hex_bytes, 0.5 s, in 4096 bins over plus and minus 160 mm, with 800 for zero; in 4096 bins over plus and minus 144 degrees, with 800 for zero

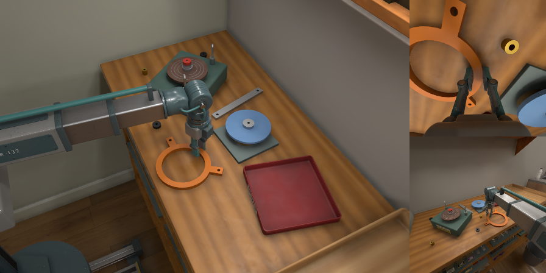R -27 899 744, -1 100 -1, 62 2 78, 19. Base. Camera 916, -1 75 66, 100 1 0

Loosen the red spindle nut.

7FD7FF7858027FD800AB8800800800
